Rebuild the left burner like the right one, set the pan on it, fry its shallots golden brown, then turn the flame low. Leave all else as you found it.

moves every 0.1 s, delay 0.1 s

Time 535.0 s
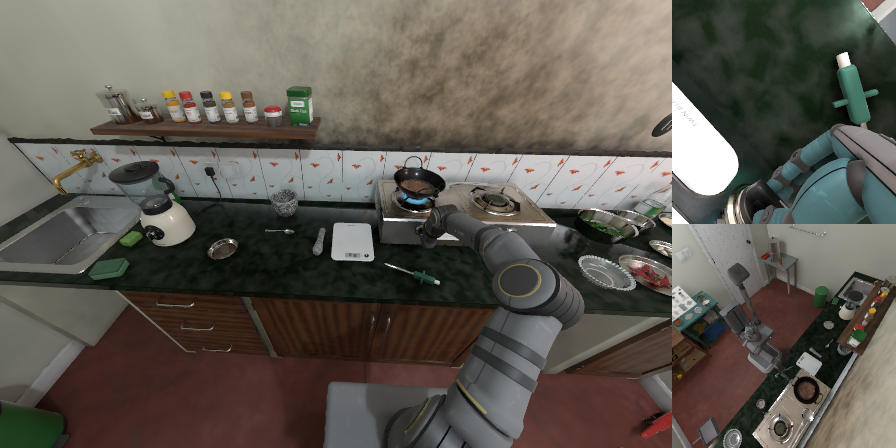C541 R585645403504547588501588453012t513521604i518546606m506546605e581578299 E503541

R500501503498499498500
R500500503498498495500
R500500503498495490500
R500500503497492486500
R500500503497490482500
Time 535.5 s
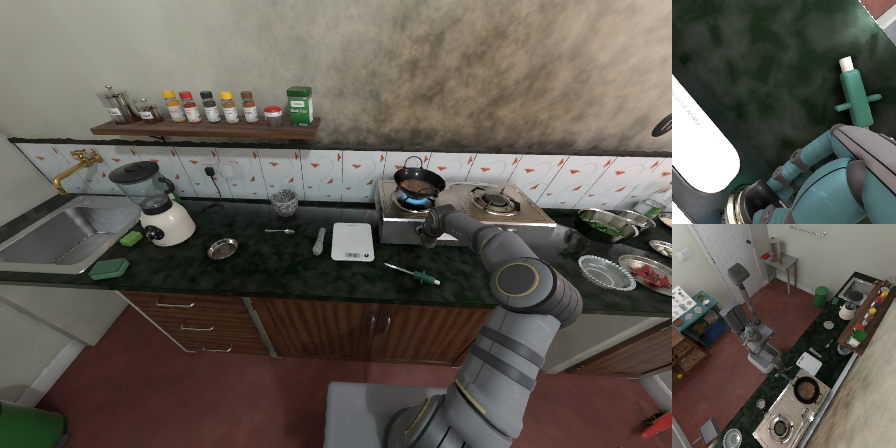C541 R585645403504547588508588453012t513521604i518546606m506546605e580577299 E503541

R500500503496489480500
R500501503496488479500m498486492
R500500503496488479500
R500501503495488479500
R499501503495488479500
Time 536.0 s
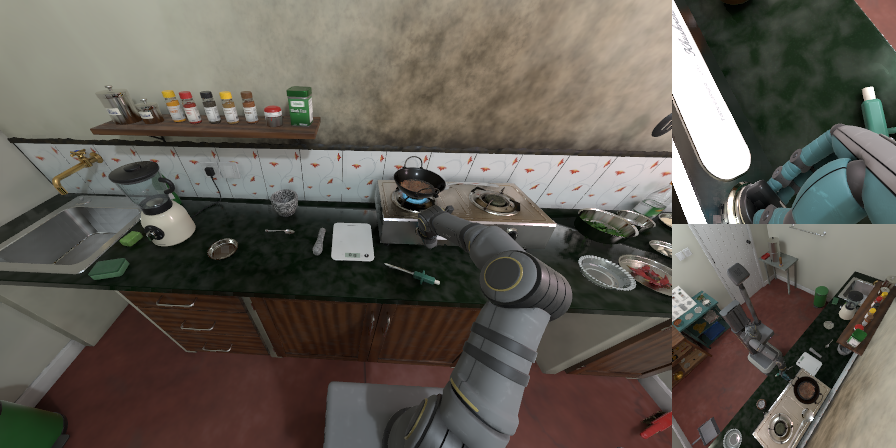C541 R585645403504549587538580454012t513521604i518546606m505547606e575574301 E503541

R499501503495488479500
R499501503495488479500
R499501503495487479500
R498501503495487479500
R498501503495487479500i498475486
